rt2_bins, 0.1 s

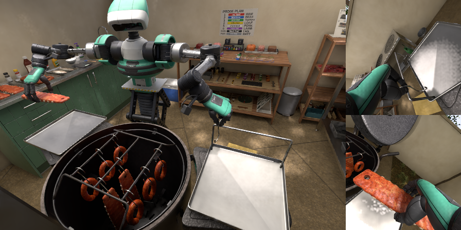R 489 -272 1203, 1 6 -100, 100 1 1, 62, tips 15 11 125, 21 88 125, 4 88 125, -12 88 122, -28 87 109. L 434 574 1150, -34 4 -94, -8 -100 -1, 0, tips 14 -40 125, 17 -51 126, 7 -44 67, -10 -41 60, -21 -40 55. Base. Camera 994 600 1566, -77 -30 -56, -33 94 -6

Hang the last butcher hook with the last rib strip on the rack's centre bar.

0 128 128 128 128 128 128 130 128 128 128 128 128 128 128 128 128 128 128 128 128 128 128 134 124 138 128 128 128 255 128 127 128 128 129 127 128 128 128 128 128 128 128 128 128 128 128 128
